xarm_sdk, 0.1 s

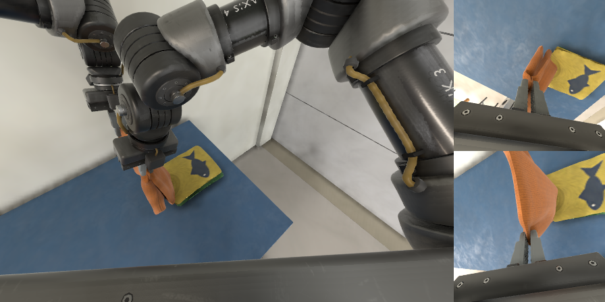R 351 186 1087, 2 39 -92, 58 -76 -31, 7. L 487 291 1087, -38 8 -92, 58 -76 -31, 7. Base. Head -3 53. Camera 125 -3 1446, 61 -3 -80, -5 -100 0
right.set_servo_cartesian([350.9, 186.2, 1087.3, -161.4, -13.9, 32.7])
right.set_gripper_position(51)
left.set_servo_cartesian([487.3, 291.0, 1087.3, -161.4, 13.9, 41.9])
left.set_gripper_position(57)
base.move(0.0, 0.0, 0.0)
head.move(-3.0, 52.7)

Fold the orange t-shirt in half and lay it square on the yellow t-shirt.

right.set_servo_cartesian([346.2, 193.5, 1095.0, -161.1, -15.3, 32.2])
right.set_gripper_position(50)
left.set_servo_cartesian([482.1, 297.6, 1095.0, -161.1, 15.0, 42.5])
left.set_gripper_position(50)
